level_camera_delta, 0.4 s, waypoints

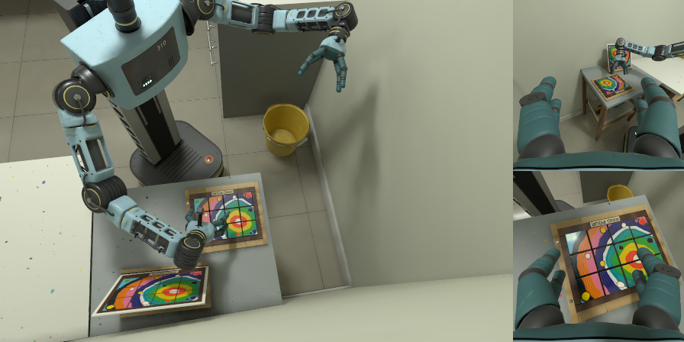R -95 1065 245, 14 78 61, 99 -8 -13, 104, tips 19 -60 131, 19 60 131, -19 61 131, -19 -60 132. L 254 809 638, -36 23 -90, -93 -9 35, 112, tips 19 66 131, 19 -66 131, -19 -66 131, -19 66 131. Base. Camera 1939, 6 93 37, 100 -6 0

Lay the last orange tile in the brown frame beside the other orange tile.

R545430560503536507501t500500500i500500500m500500500r500500500 L500500500 B500500500
